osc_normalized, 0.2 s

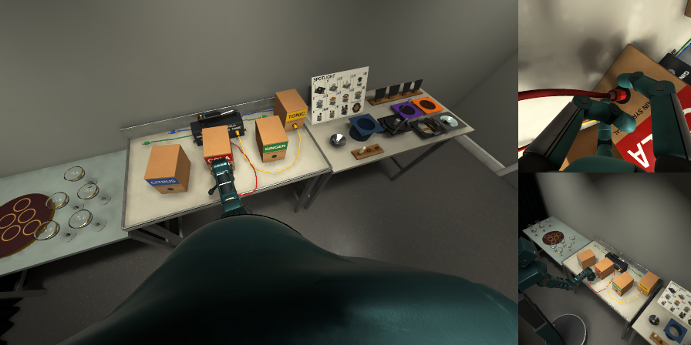R 604 75 890, 66 10 -74, 74 10 67, 40, tips 0 30 106, 24 14 152, -24 14 152. Base. Camera 97 -14 1706, 50 -11 -86, -20 -98 0

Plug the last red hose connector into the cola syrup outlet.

[0.005, 0.002, 0.013, -0.003, -0.013, -0.055, 0.46, 0.000, 0.000, 0.000, 0.000, 0.000, 0.000, 0.000, 0.000, 0.000, 0.000, 0.000, 0.000]
